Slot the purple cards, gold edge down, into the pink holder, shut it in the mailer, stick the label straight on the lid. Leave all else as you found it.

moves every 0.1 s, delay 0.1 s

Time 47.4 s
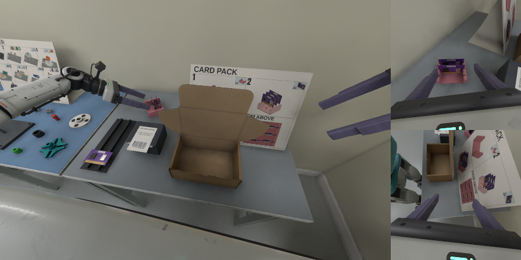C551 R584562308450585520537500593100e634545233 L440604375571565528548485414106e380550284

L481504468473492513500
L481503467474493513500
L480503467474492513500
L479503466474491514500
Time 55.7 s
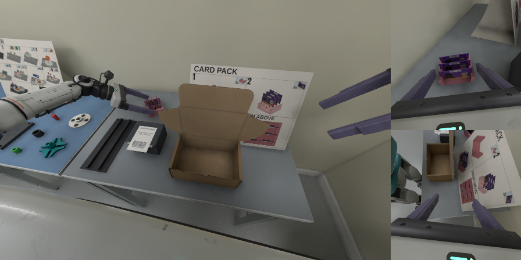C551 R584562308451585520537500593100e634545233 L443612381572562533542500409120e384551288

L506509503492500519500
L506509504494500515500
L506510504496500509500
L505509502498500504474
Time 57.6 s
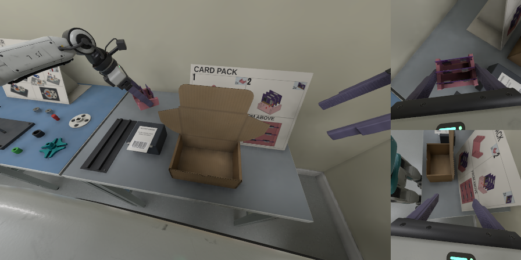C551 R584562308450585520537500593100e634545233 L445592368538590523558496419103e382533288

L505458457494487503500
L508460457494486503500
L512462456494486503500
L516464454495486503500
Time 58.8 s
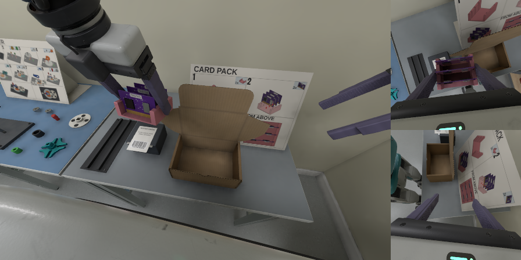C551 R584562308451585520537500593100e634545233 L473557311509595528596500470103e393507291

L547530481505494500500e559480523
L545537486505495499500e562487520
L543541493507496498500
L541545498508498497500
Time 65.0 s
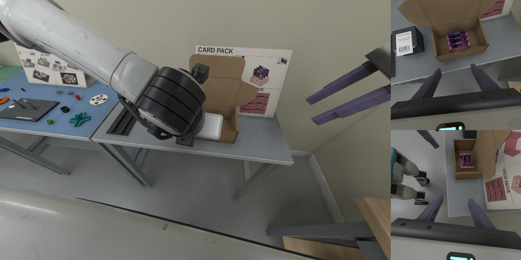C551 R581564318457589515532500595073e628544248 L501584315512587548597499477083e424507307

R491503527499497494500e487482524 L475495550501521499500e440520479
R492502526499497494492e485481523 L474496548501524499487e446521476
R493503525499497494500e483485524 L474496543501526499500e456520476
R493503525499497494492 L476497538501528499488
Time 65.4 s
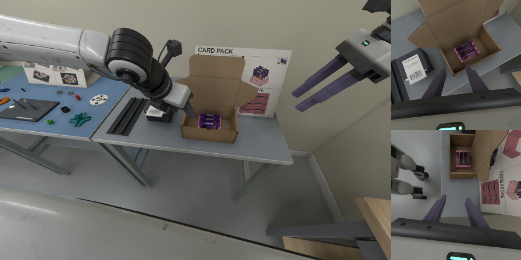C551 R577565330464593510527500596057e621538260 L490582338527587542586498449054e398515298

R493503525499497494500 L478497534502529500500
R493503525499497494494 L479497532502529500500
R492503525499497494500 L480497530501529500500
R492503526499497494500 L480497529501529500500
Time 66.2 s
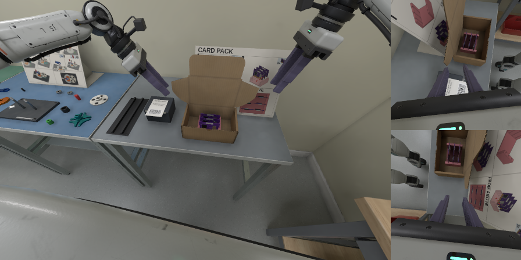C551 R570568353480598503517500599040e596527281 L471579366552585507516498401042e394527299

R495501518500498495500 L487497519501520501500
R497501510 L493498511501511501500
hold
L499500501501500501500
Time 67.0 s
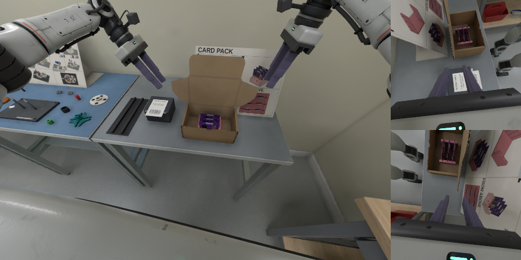C551 R568568360486599502515500599040e581523287 L465578374552585493487499401039e407528307

R499501500 L501501500
R492507502500499500500 L510506499
R485514503 L520512497
R483518504500499500500 L524515497
R484518504500499500500 L524515497501500500500
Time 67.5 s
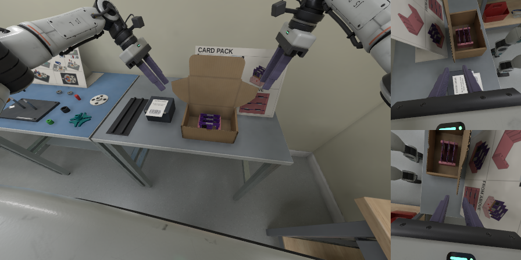C551 R564572361486599502514500599040e580524287 L469581373552585493487499401039e408529308

R485516503 L522514497
R488514502501499500500 L517512498e504503501
R494509501 L509507499e503499501
hold
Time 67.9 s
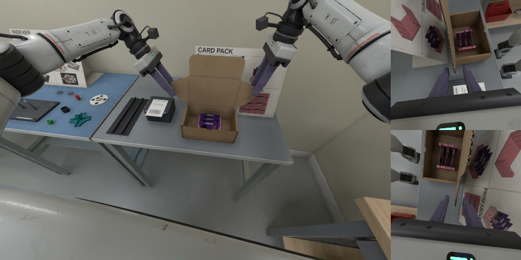C551 R558578362486599502513500599040e579528288 L478587372552585493487500401039e411531309

hold
R499499500500500500460 L500500500500500499461
hold
R500500500
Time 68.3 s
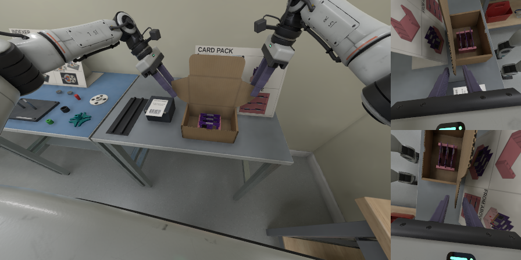C551 R558579362486599502513499599040e579529288 L480588372553585493487500401039e411531309

hold
hold
hold
hold
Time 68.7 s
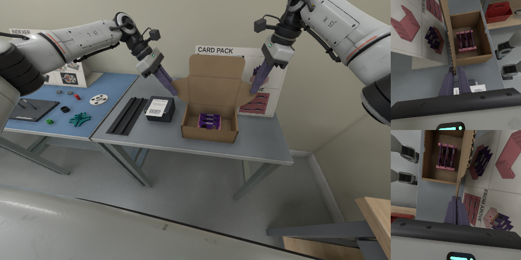C551 R558579362486599502513499599002e579529288 L480588372553585494487500401003e411531309

hold
hold
hold
R499500496500508500500 L500500496500492500500
R499500492501515500500 L499500492501485500500
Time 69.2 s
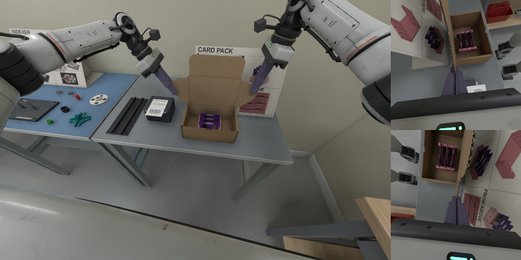C551 R558579362486599502514500599002e579529288 L480588372553585495489500401002e410531309

R498500490501518500500 L500500490501482500500
R497500491501518500500 L501500490500482500500
R496500491501518500500 L501500490500482500500
R496501491501518501500 L501500490501482499500
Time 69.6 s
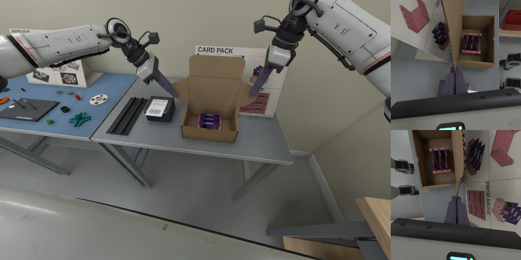C551 R557579358488599508540497592002e589532285 L480588368553584511517502401002e399529302

R495501492501518501500 L502500491500482499500
R495500492500519501500 L503500491500482499500
R495501493500519501500 L504501491500482499500
R494501493501518501500 L504501492500483499500
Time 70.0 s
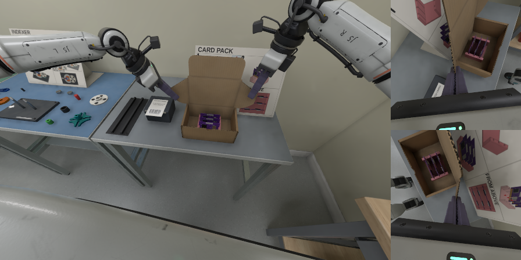C551 R554579354490599513564496577002e595534282 L481588363548583527544504410002e392526297

R494501493501518501500 L505500492500483499500
R493501494501518501500 L505500492500482499500e503489500
R493501494501518501500 L506501493500482499500
R493501494501518501500 L507501493500482499500
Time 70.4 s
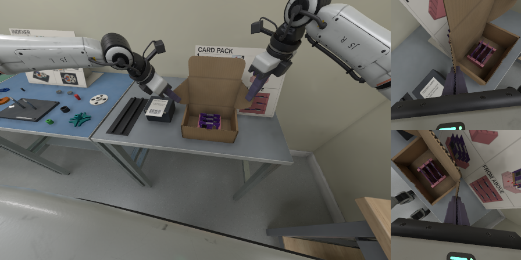C551 R551580351493598518583496556002e598536281 L483588360540582540566504425002e391522295

R492501495501518501500 L507501493500482499500
R492501496501518501500 L507501494500482499500
R492501496501518501500 L507501494500482498500
R491501497501518501500 L507501495500482498500
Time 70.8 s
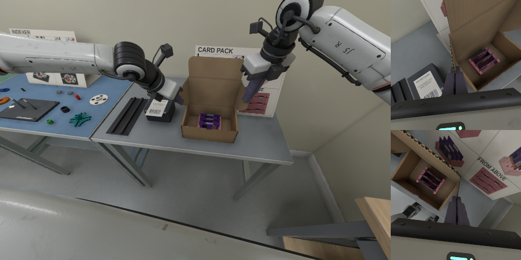C551 R548580349497598521595497531002e598536281 L486589357529581551584503447002e395520298

R491501497501518502500 L508501496500482498500
R491501497502517502500 L508501496501483498500
R492503496505515501500 L507503495504485498500e521496511
R493505494508513501500 L506505494507487498500
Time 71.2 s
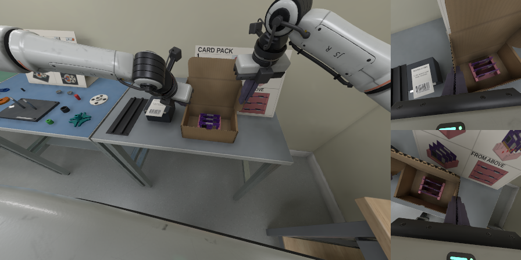C551 R544581348501597524600498504002e596537282 L489589356517579560596502471002e404519304

R494506493510511501500 L505506494509488497500
R494507494511510501500 L504507495509490497500
R496510493513507500500 L502509495512494497500
R498512491516503499500 L500511495515498498500
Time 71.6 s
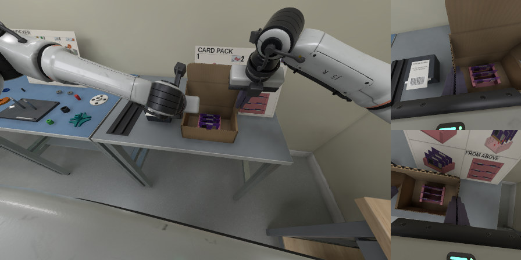C551 R542584345505592539599500488002e599540280 L491592353509567573599500488002e413521308

R500514490517500498500 L500512495516499498500
R499513491516500498500 L500511496515499498500e517520507
R499508495509500499500 L500507497509500499500
R500503498502500500500
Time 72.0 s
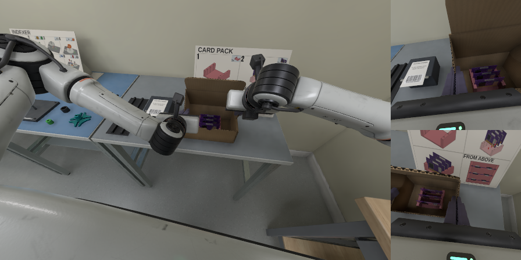C551 R541589341508579561599500487002e605546275 L491596352511547588599499488002e419530312

hold
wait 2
R500501500500500500522
hold
hold
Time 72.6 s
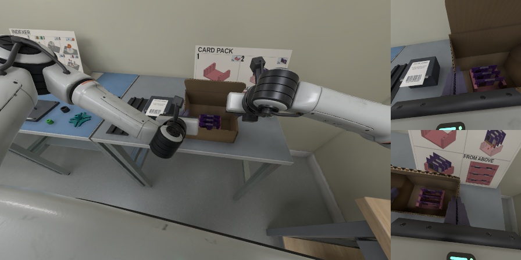C551 R541589341508579561599500487002e606547275 L491596351511546588599500488002e420531312

hold
hold
hold
R499490493
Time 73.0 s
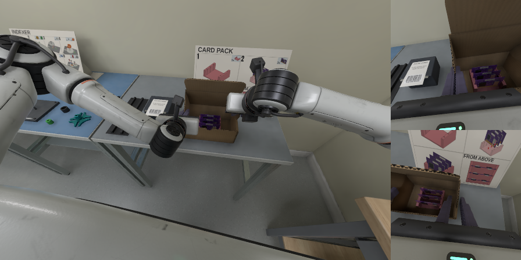C551 R541589341508579561599500487024e606547275 L491596351511547588599500488002e420531312

R498472479
R505468476499492500500
R519479484497480499500
R526487494495472499504
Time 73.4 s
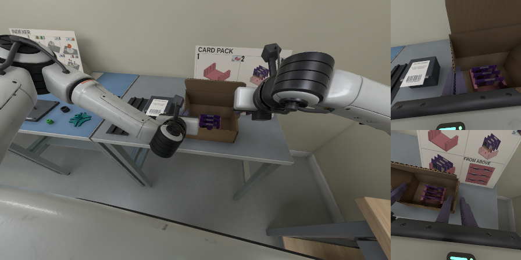C551 R543579333502579561600500496024e609543273 L491596351511547588599500488002e420531312

R524487501495469499500
R516483510495468498513
R507477520496467498500
R502474525496467499510
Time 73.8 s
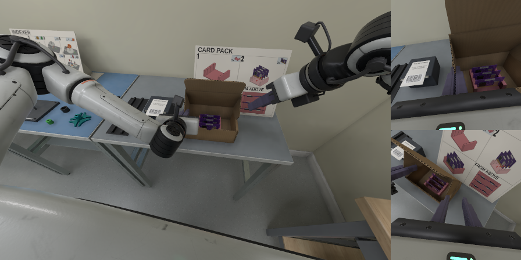C551 R552572336478584550591499542037e623540258 L491596351511547588599500488002e420531312

R500474526496468499500
R500474525496469498509
R500476523496470498500
R497479521497472499504
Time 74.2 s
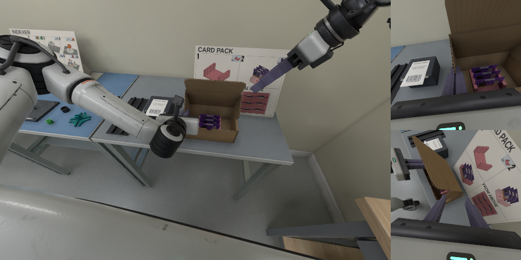C551 R552561347460587528560502580056e615535267 L491596351510547588599500488002e420531312

R486484517498476499500
R474491514499480498500
R461498510499485498500
R452502507499488499500
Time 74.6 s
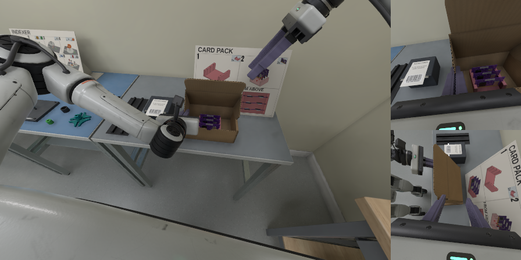C551 R543554353454588509529505596060e597527281 L491596351510547588599500488002e420531312

R450504505499489499500
R455506502499491499500
R471509495500495499500
R486511488
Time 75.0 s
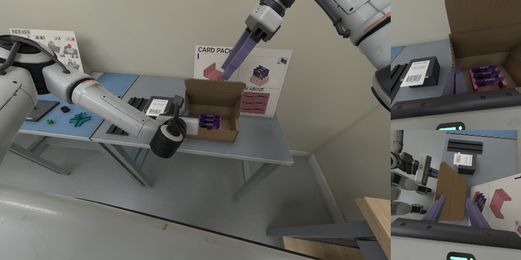C551 R523557354454589499513507599060e577523288 L491596351511547588599500488002e420531312

R495513484500500500500
R497515483
R497520486
R498524490
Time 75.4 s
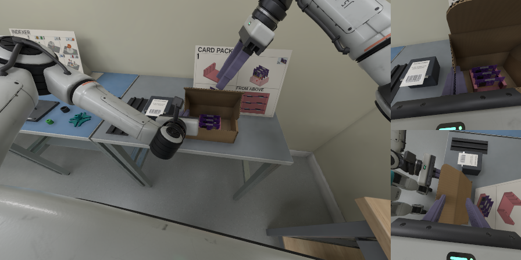C551 R520562348455589500513507599059e584529287 L491597351511546588599500488002e420531312

R499526496
R500526502500500500497
R502525508
R503523512
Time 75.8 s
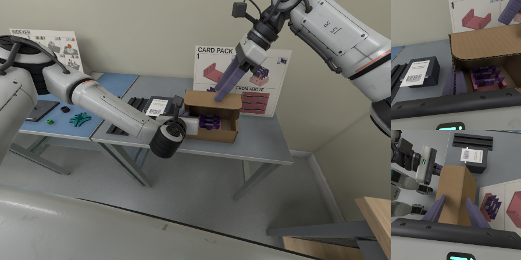C551 R520572346454589499512508599060e587535286 L491596351511547588599500488002e420531312

R503519510
R502514507501500500484
hold
R501506500
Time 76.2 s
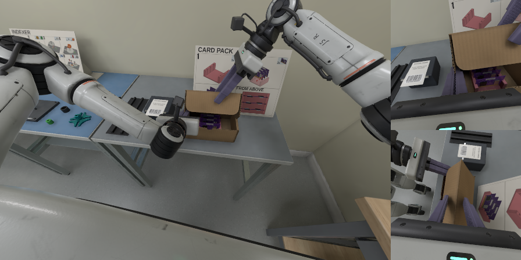C551 R520577349454589499512507599043e586538286 L491597351510546588599500488002e420531312

hold
hold
L501500500499500499518
hold
hold
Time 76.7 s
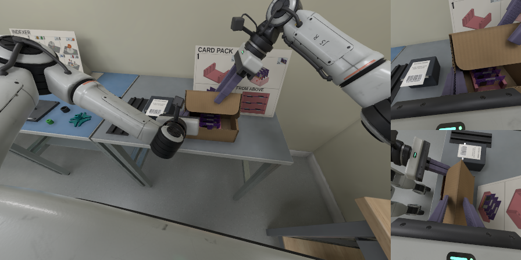C551 R520577349454589500512506599043e587538286 L491597351510546588599500489002e421531312

L500500500
L499498496
L497491480
L495485467499500500500
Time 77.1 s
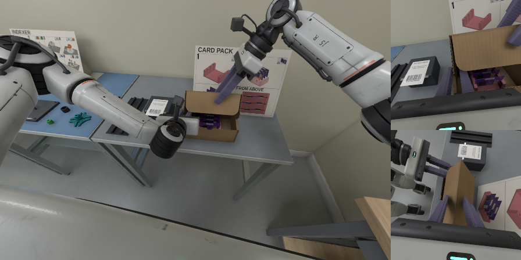C551 R520577349454589500512506599043e587538286 L491596351511547588599499488020e420531312

L492485464497498501500e506493501
R501507499502501499500 L489490467492495502500e508485501
R501512494510501498500 L485497473484492502500e497483498
R500516489516501497500 L481503477477491503503
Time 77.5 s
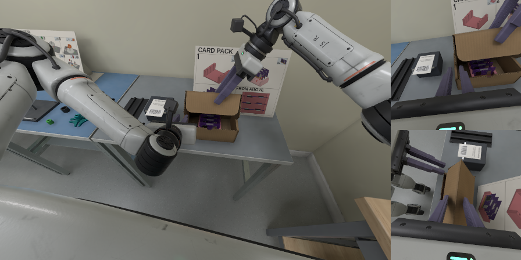C551 R520578349454589501512505599043e588539286 L488590335508552585600500491020e422527312

R500519487519500497500 L483508475472494503500
R500520488520500497500 L489511473469497501504
R500521490520500497500 L495511472468501498500
R500521491519500497500 L499509473469505494505
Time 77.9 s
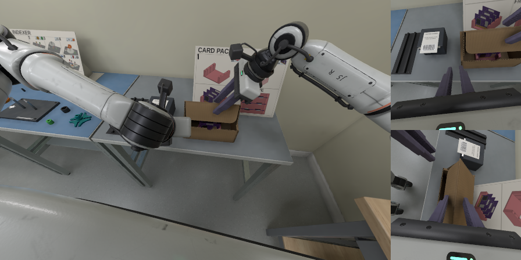C551 R520585344458586527513476596042e603546277 L481593324499581558600501500020e412524309

R500521492518500497500 L503506475471507491500
R500519492513500498513 L507503477472507487500
R501514490497500500500 L509499481474507484500
R501509489482500502500 L509495485477507481503
